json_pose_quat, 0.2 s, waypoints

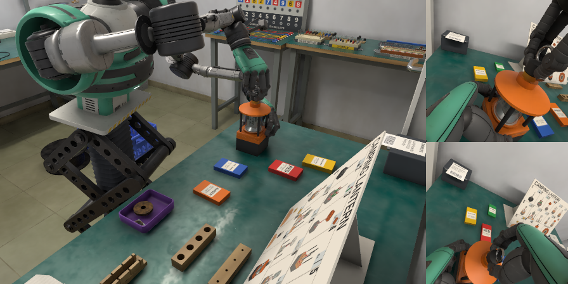R 441 84 182, 0 1 -100, 78 -63 -1, 19, tips 15 30 124, 25 63 125, 6 64 125, -10 42 56, -22 42 51. L 444 98 60, -17 -82 -55, -98 20 0, 70, tips 15 -5 125, 23 -90 127, 6 -91 125, -10 -43 56, -22 -42 51. Base. Camera 616 -802 561, -28 81 -52, 95 32 -1
{"right": {"position": [0.441, 0.084, 0.182], "rotation": [0.004, -0.902, -0.432, -0.002], "gripper": 0.019, "thumb": [0.015, 0.030, 0.124], "index": [0.025, 0.063, 0.125], "middle": [0.006, 0.064, 0.125], "ring": [-0.010, 0.042, 0.056], "little": [-0.022, 0.042, 0.051]}, "left": {"position": [0.444, 0.098, 0.060], "rotation": [0.368, 0.555, -0.683, 0.300], "gripper": 0.070, "thumb": [0.015, -0.005, 0.125], "index": [0.023, -0.090, 0.127], "middle": [0.006, -0.091, 0.125], "ring": [-0.010, -0.043, 0.056], "little": [-0.022, -0.042, 0.051]}, "base": [0.000, 0.000, 0.000]}

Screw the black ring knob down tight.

{"right": {"position": [0.441, 0.084, 0.183], "rotation": [0.001, -0.926, -0.379, -0.003], "gripper": 0.006, "index": [0.025, 0.064, 0.125], "ring": [-0.011, 0.042, 0.056], "little": [-0.022, 0.041, 0.051]}, "left": {"position": [0.444, 0.098, 0.059], "rotation": [0.367, 0.554, -0.684, 0.301], "gripper": 0.056, "thumb": [0.015, -0.030, 0.123], "index": [0.023, -0.078, 0.127], "middle": [0.006, -0.078, 0.123], "little": [-0.021, -0.041, 0.052]}}
